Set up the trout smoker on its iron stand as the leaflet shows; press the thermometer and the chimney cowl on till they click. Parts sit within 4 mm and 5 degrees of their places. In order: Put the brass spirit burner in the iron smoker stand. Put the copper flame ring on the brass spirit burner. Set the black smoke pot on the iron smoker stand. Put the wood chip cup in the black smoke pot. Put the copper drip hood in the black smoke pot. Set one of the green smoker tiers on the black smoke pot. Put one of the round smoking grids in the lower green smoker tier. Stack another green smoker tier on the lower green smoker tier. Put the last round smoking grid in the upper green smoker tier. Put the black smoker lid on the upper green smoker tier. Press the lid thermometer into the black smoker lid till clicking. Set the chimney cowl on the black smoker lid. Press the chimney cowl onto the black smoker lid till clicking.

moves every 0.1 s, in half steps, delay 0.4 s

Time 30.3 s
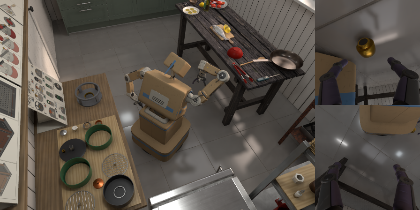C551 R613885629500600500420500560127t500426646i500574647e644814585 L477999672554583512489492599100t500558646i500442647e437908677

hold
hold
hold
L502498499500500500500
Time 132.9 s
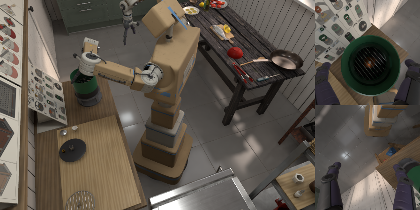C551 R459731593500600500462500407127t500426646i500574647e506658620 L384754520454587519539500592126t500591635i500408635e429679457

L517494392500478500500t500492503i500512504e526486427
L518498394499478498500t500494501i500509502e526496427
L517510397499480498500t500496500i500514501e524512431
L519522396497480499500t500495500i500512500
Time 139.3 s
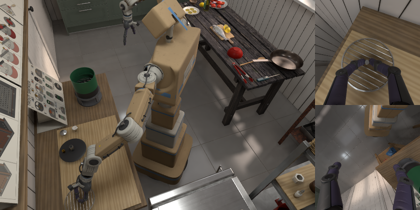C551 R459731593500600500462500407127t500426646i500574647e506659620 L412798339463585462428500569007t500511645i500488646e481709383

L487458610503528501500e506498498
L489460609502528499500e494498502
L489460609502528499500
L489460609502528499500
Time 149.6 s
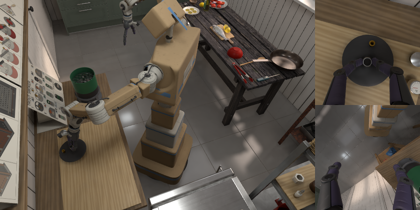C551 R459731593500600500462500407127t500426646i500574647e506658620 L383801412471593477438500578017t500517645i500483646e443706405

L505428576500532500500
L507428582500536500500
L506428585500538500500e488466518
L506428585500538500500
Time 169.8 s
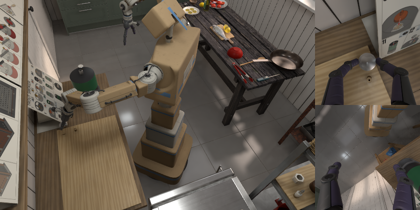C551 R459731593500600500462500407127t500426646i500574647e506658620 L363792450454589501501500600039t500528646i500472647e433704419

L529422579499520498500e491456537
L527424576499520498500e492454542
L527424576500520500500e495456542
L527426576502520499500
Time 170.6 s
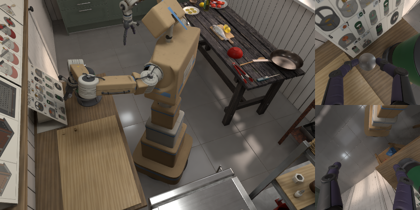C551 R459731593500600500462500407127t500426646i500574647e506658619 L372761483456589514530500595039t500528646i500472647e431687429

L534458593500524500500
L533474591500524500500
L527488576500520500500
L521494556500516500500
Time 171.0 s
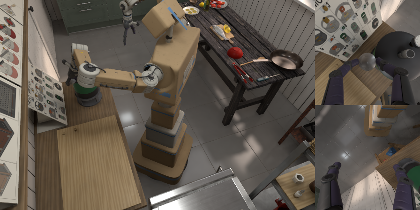C551 R459731593500600500462500407127t500426646i500574647e506659619 L378747500459589520544500590039t500528646i500472647e431679439

L513496530
hold
hold
hold
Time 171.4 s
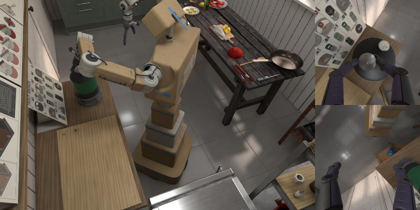C551 R459731593500600500462500407127t500426646i500574647e506659619 L383741519463589526559501581039t500528646i500472647e431675451

hold
hold
L503498498
hold
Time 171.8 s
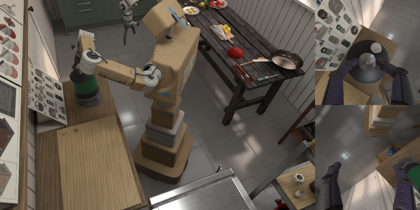C551 R459731593500600500462500407127t500426646i500574647e506659619 L385741523464589527562500579039t500528646i500472647e431675454

L503498498
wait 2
L503510501
L501522502
L502524499
L503518498
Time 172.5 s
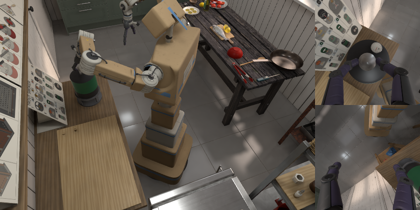C551 R459731593500600500462500407127t500426646i500574647e506659619 L385741523464589528562500579039t500528646i500472647e431675454

L504510499
hold
hold
hold
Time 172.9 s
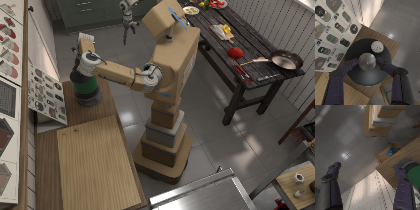C551 R459731593500600500462500407127t500426646i500574647e506659619 L384746523464589527561500579039t500528646i500472647e430677454

L502498499t500495499i500507499
L502496499t500498500i500502500
Lt500501500i500499500
L504492499t500503500i500497500
L508474504t500505500i500495500
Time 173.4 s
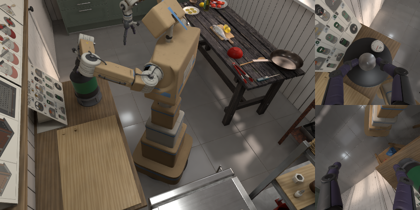C551 R459731593500600500462500407127t500426646i500574647e506659619 L385746523464589528561500579039t500528646i500472647e429678454

L513456513t500506500i500495500
L525462527t500504500i500497500
L536478539
L526494528
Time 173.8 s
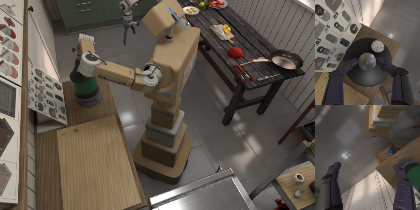C551 R459731593500600500462500407127t500426646i500574647e506659619 L385746523464589528561500579043t500529646i500470647e430678454

L509506510
L503518501
L502522499
L503520498
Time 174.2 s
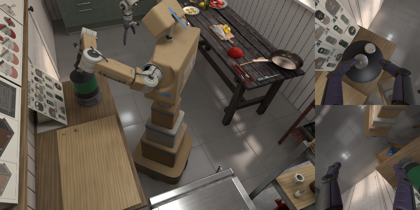C551 R459731593500600500462500407127t500426646i500574647e506659619 L389740528464589528562500579052t500535646i500466647e431674458

hold
Li500500501
hold
L502512496
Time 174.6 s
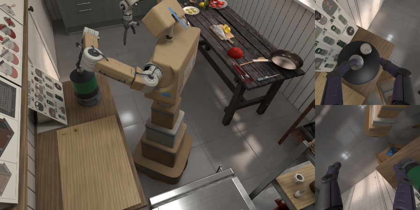C551 R459731593500600500462500407127t500426646i500574647e506659619 L389741530463589528561501579052t500535646i500466646e431675459

L502498496i500501502
L500486493
L484490472i500500502
L469502451
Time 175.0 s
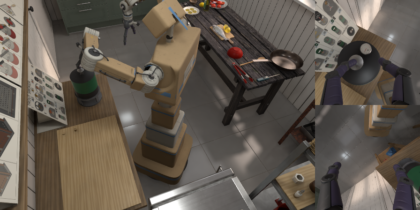C551 R459731593500600500462500407127t500426646i500574647e506659619 L390742530462589527562502579053t500535646i500465645e431675460

L476524461i500500499
L492538484i500500499
L502528499
hold
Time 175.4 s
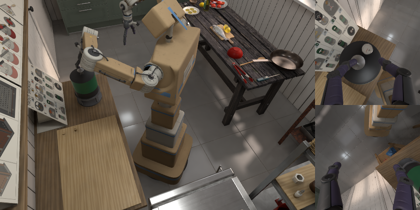C551 R459731593500600500462500407127t500426646i500574647e506659619 L388740528464589527562501579052t500535646i500466647e431674458

hold
hold
Lt500493500i500506500
Lt500487500i500512500
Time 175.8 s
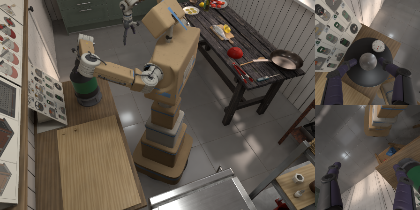C551 R459731593500600500462500407127t500426646i500574647e506659619 L384747522464589528562500579052t500535646i500466647e429678454

Lt500494500i500505500
Lt500497499i500505499
Lt500494497i500510497
Li500511497
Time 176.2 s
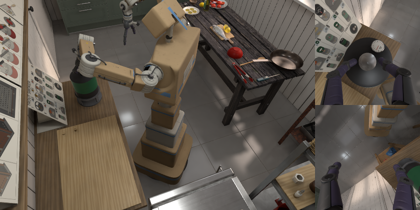C551 R459731593500600500462500407127t500426646i500574647e506659619 L384747523464589528561500579050t500533646i500467647e429678454

Lt500491498i500513497
L505494497i500512497
L505492497
hold
L504492499
hold
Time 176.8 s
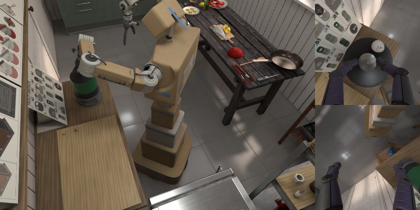C551 R459731593500600500462500407127t500426646i500574647e506659619 L384747523464589528561500579039t500528646i500472646e429678454

hold
hold
L504498499t500493498i500509498e502494506
L504500499t500498499i500503499
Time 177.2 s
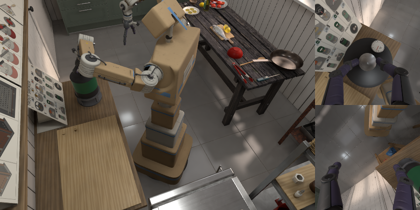C551 R459731593500600500462500407127t500426646i500574647e506658619 L384746522464589527561500579039t500528646i500472646e429678453

L504500499t500501500i500499500
Lt500503500i500497500
L503496501t500505500i500495500
L503492501t500517500i500483500
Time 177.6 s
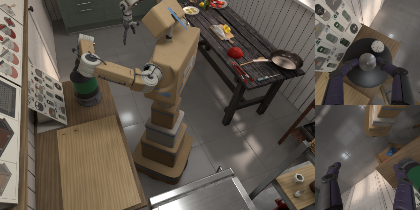C551 R459731593500600500462500407127t500426646i500574647e506658619 L385747522464589528561500579039t500528646i500472646e430677453

L504476499t500518500i500482500
L505456497i500487500
L512436492
L523426487t500501500e522456493
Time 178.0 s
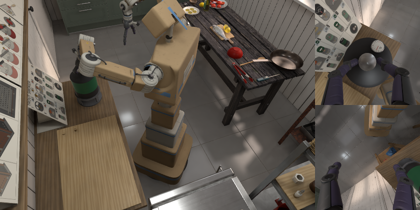C551 R459731593500600500462500407127t500426646i500574647e506658619 L385747522464589528561500579045t500531646i500469647e430677453

L542426477e530448480
L555432468e534448468
L562438463e536452461
L559444463e539456464
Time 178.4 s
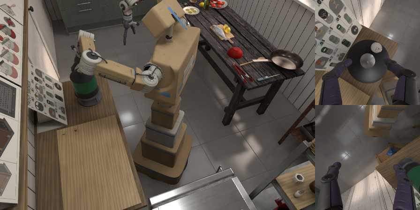C551 R459731593500600500462500407127t500426646i500574647e506658619 L385739522464589528562500579079t500548646i500453647e432673453

L548456470e535464474
L534468479e523476484
L519482489
hold
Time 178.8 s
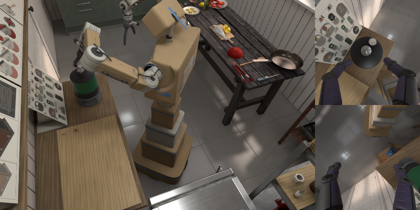C551 R459731593500600500462500407127t500426646i500574647e506658620 L395724516464589528562500579079t500548646i500453647e439662445

hold
hold
hold
hold
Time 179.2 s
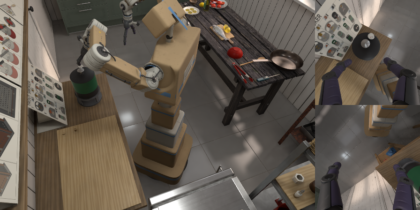C551 R459731593500600500462500407127t500426646i500574647e506658619 L403717511464589528562500579079t500548646i500453647e445656440

hold
hold
hold
hold
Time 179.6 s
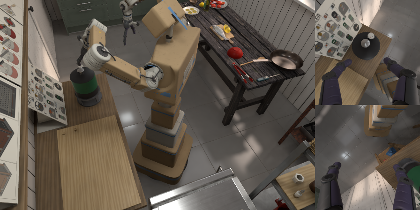C551 R459731593500600500462500407127t500426646i500574647e506658619 L403717511464589528562500579079t500548646i500453647e445656441

hold
hold
hold
hold
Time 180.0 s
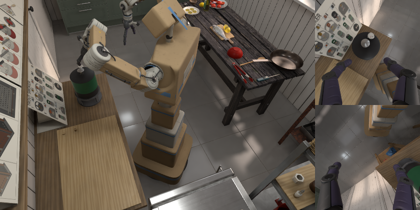C551 R459731593500600500462500407127t500426646i500574647e506658619 L403717511464589528562500579079t500548646i500453647e445656441

hold
hold
hold
hold
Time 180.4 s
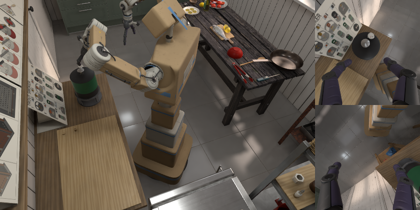C551 R459731593500600500462500407127t500426646i500574647e506658619 L403717511464589528562500579079t500548646i500453647e445656441

done
